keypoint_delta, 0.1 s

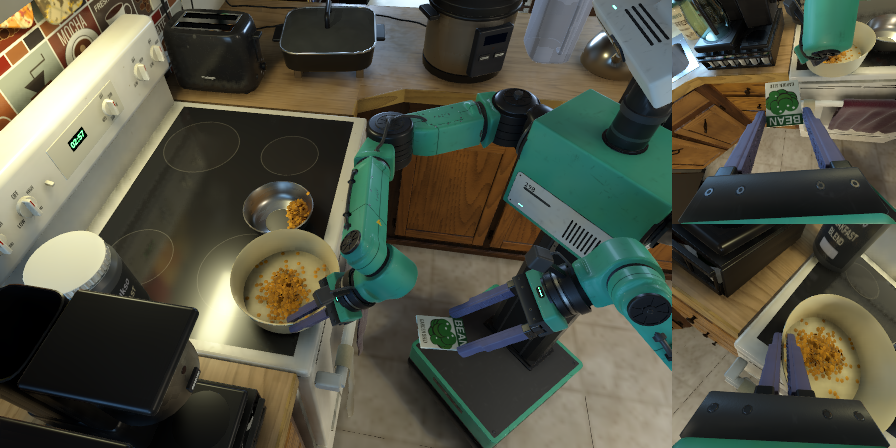R -101 725 351, -72 69 -3, -29 -27 92, 7. L 169 614 280, -79 61 -7, 0 11 99, 54. Camera 1705, -3 78 62, 100 4 0

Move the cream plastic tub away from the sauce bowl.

R500470502498498507502502494 L500500500501499495501500505
